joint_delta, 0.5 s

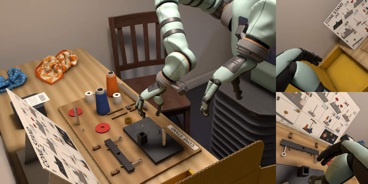R joints 124 25 -117 93 105 -78 145, 530 -13 160, 0 0 -100, 88 -48 0, 32, tips 13 17 104, 20 62 106, 5 62 105. L joints 90 84 -52 113 113 -101 83, 499 270 360, 0 0 -100, -100 0 0, 81, tips 13 10 103, 18 -89 104, 3 -90 105. Torso joints 240. Base. Camera 892 671 747, -36 -76 -54, -88 46 -6

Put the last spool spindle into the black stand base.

R400658508459345632235501t500500500i500500500m500500500 L499502501500501501499500 B500500500
